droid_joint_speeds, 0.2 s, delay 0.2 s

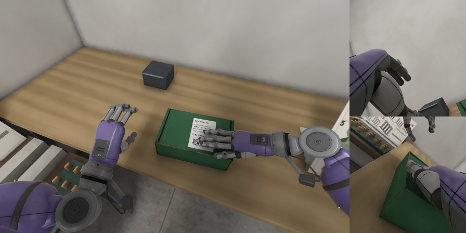R joints 52 46 -38 105 93 -59 -60, 436 -87 41, 8 30 -95, 7 95 30, 27, tips 56 104 74, 27 143 98, 9 149 107, -18 144 98. L joints 24 65 -55 138 104 72 -69, 411 201 152, 88 -3 -47, -47 -8 -88, 60, tips 15 -9 125, 21 -84 126, 4 -84 126, -13 -84 122. Torso joints 409. Base. Camera 169 19 506, 63 16 -76, 24 -97 0

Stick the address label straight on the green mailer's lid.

[-0.01, 0.01, 0.00, 0.01, 0.00, 0.01, -0.01, 0.83, 0.000, 0.000, 0.000, -0.001, -0.008, 0.008, -0.010, 0.009, -0.009, 0.000, 0.000, 0.000, 0.00, 0.00, 0.00, 0.00, 0.00, 0.00, 0.00, 0.38, 0.000, 0.000, 0.000, 0.000, 0.000, 0.000, 0.000, 0.000, 0.000, 0.000, 0.000, 0.000, 0.000, 0.000, 0.000, 0.00]
